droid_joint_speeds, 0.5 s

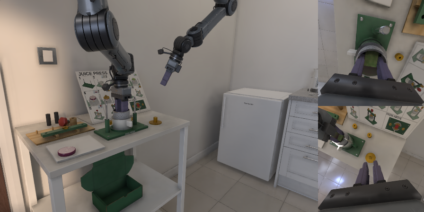R joints 7 75 -85 131 12 -41 -133, 196 -233 218, 35 24 -91, 56 -83 -1, 17. L joints -9 1 -48 85 28 -76 -70, 252 -4 88, 0 0 -100, 100 -1 0, 37. Torso joints 749. Base. Camera -475 495 334, 68 -70 -24, -72 -70 1

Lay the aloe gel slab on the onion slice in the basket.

[0.00, 0.00, 0.00, 0.00, 0.00, 0.00, 0.00, 0.82, 0.00, 0.00, 0.00, 0.00, 0.00, 0.00, 0.00, 0.55, 0.000, 0.000, 0.000, 0.000]
